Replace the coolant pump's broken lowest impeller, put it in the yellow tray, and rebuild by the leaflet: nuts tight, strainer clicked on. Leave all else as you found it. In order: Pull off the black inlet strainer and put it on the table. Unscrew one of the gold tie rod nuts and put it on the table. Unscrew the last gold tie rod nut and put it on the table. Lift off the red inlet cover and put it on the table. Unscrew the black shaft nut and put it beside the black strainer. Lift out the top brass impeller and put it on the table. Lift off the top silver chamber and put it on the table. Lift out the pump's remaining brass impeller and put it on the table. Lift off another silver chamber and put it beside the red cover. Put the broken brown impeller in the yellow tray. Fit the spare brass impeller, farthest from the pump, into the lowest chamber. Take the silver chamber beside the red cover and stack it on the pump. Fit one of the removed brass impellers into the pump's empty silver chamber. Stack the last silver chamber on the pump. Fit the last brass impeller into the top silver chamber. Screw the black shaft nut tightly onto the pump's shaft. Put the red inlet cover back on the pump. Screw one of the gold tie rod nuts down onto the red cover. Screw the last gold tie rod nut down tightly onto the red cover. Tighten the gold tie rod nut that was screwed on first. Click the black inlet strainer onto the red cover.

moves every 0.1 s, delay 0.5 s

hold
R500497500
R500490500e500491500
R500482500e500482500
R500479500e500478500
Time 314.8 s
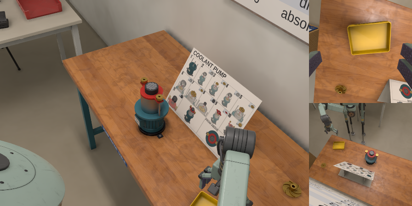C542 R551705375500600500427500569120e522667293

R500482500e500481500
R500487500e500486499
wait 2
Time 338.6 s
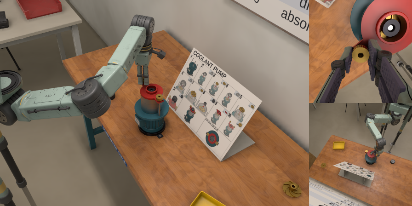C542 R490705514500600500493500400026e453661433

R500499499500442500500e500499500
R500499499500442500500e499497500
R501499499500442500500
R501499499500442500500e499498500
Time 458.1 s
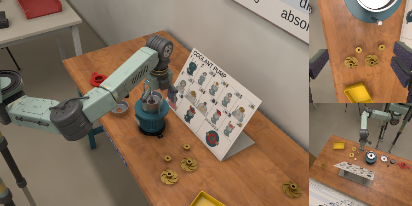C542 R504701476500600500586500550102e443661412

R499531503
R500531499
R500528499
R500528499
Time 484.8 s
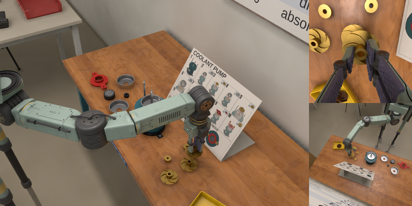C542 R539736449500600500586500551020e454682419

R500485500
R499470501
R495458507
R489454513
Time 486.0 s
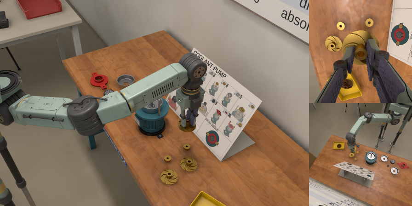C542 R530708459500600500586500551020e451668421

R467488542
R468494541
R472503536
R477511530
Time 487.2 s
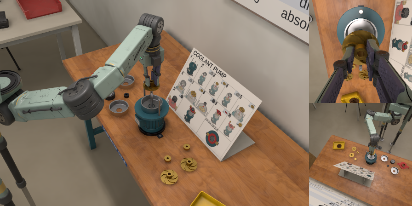C542 R498698500500600500586500551020e449657427

R501504499
R501508499
R501510499
R500509500
R499509500
R500510500
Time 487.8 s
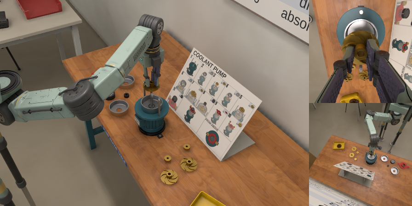C542 R498698500500600500586500551020e449658427

R500516500
R500522500
R500527500
R500528500
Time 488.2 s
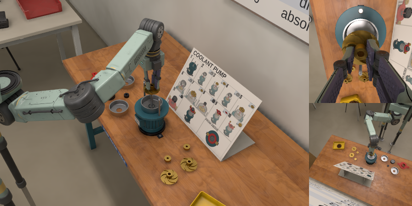C542 R498702500500600500586500551020e450660426

R500526500
R500524500
R500518500
R500512500
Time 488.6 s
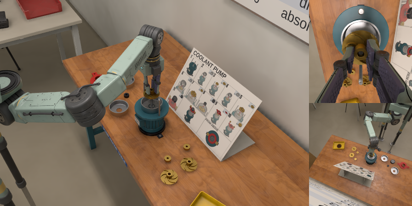C542 R498710500500600500586500551020e450663425

R500504500
hold
hold
hold
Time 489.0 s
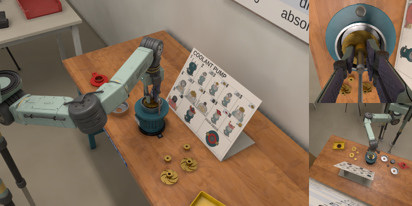C542 R498721500500600500586500551020e451668423

R500501500500500500512
hold
hold
hold
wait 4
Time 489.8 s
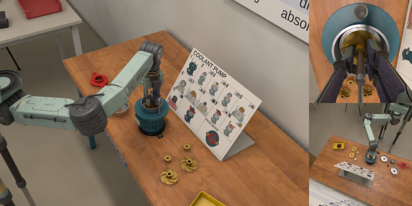C542 R498725500500600500586500551020e452670422

R500498500
R500485500
R500470500
R500458500
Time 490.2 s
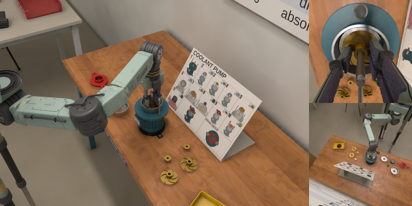C542 R498725500500600500586500551033e452670422

R500453500
R500456500
R498465504500500500540
R490480523500500500540
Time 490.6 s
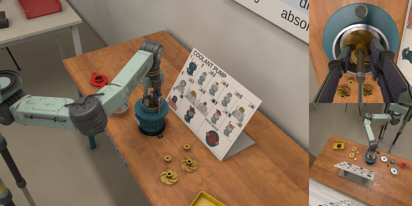C542 R498722500500600500586500551033e451669423

R481492542500500500540
R477503551499500500540
R477510549499501500540
R477515548500500500540
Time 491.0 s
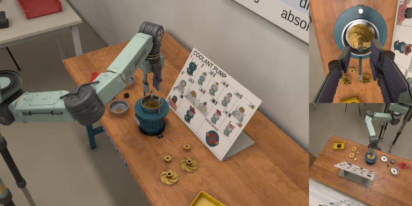C542 R498703500500600500586500551033e450660426

R479518546501500500540
R479521547501500500537
R480521545
R479524545
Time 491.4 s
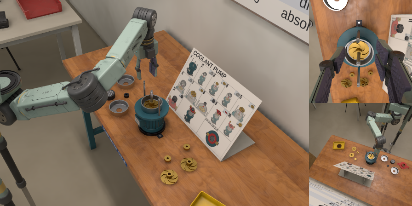C542 R491698515500600500586500551056e452656436

R480526543
R481528541501501500500
R481530540
R482534539
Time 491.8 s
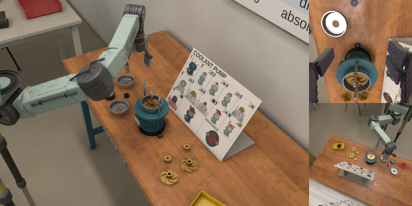C542 R481706536500600500586500550092e455658451

R484537536
R488537528
R490535520
R495527511
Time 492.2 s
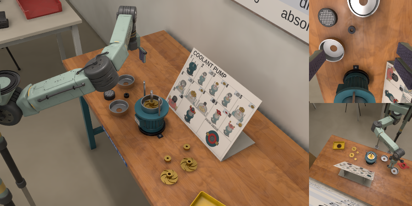C542 R472717555500600500587500550111e457663467

R498519505
R500509501
R500503500
hold
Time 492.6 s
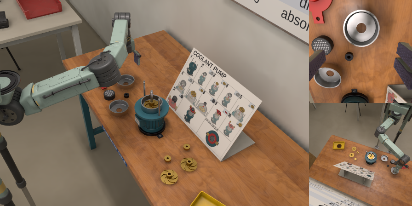C542 R465733571500600500587501550111e457671481

hold
hold
hold
hold
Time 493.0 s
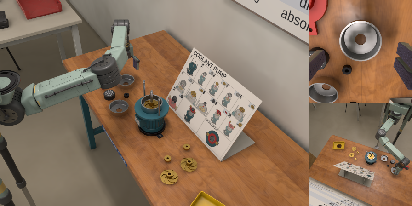C542 R463742574500600500587500550111e457675484

R501499500
hold
R500500500
hold
R500502500500500500491
R500512500
R499523500
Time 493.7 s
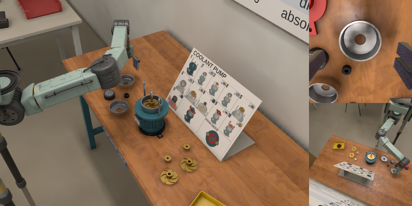C542 R463742574500600500587500549111e457675484

R499529500
R500528500
R500523500
R500517500
R500509500
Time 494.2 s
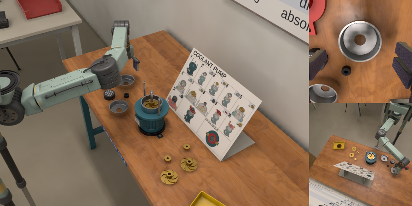C542 R463744574500600500587500549104e457676484

R500503500
hold
R500500500499500500479
hold
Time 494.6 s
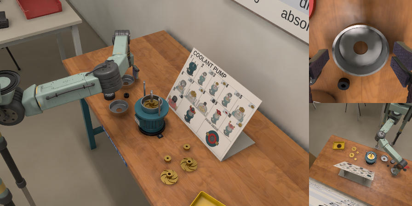C542 R463756574500600500587500549102e458682484

R500500500500500500500
hold
hold
hold
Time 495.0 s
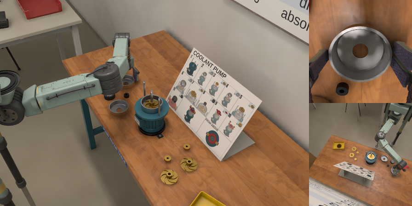C542 R463758574500600500587500549102e458683484

hold
hold
hold
hold
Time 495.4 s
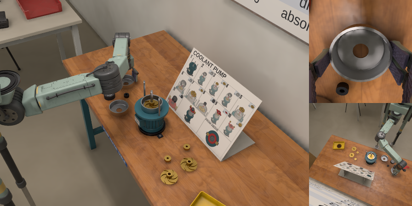C542 R463758574500600500587500549091e458683485

R500487500
R501473498
R504460492
R508453483
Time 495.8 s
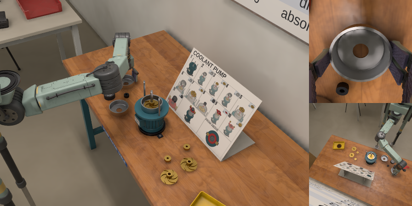C542 R463758574500600500587500549091e458683485

R510455477
R512457473
R514459470
R515460469
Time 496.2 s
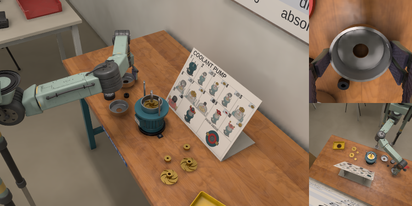C542 R463753574500600500587500549091e458681484

R515462468e496479472
R516464466500499500500e495480471
R516465465
R516467464
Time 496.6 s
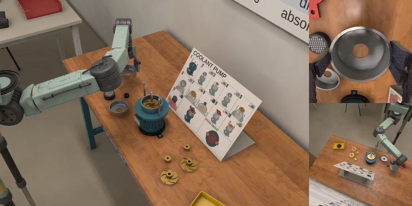C542 R468733564500600500587500549091e458671474

R517469464
R518470462
R519471461499500500500
R519472460
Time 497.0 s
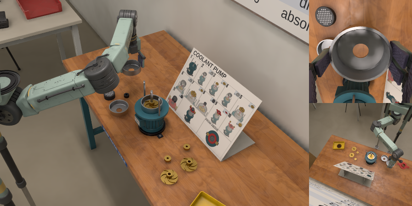C542 R475717550500600501587499550091e457662461

R519476458
R519481458
R520488457
R519496459
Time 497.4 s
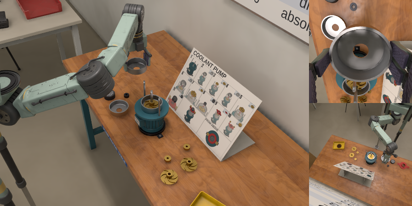C542 R482703534500600501586500550091e454656449

R515509468500499500500
R510519479
R505521489
R502516496
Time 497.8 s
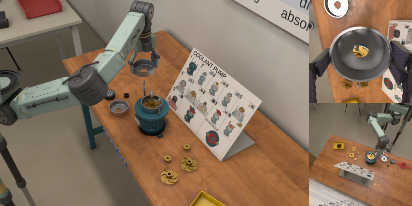C542 R491693516500600500586500550091e451653437

R500507499
hold
hold
hold
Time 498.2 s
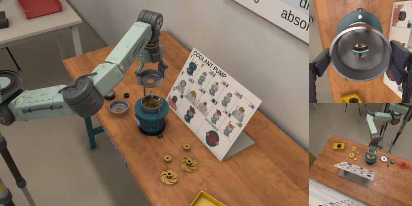C542 R497696501500600500586500551091e449657428

R499503501
R499509501
R500516500
R500521499500501500500
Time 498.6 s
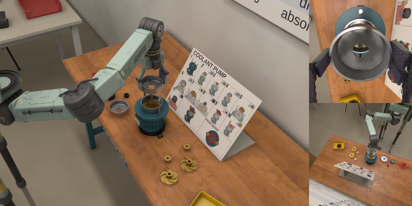C542 R498701500500600500586500551091e449659426

R500523499
R500522500
R500520501
R500517500
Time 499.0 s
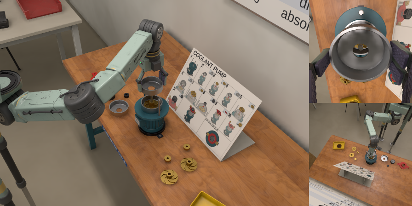C542 R498704500500600500586500551091e450660426

R499512500
R499508500
R500506500
R500506500
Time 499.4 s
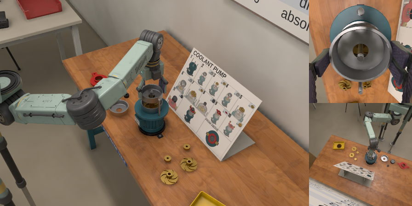C542 R498714500500600500586500550091e451664424

R500503500
hold
hold
R500500500500500500512
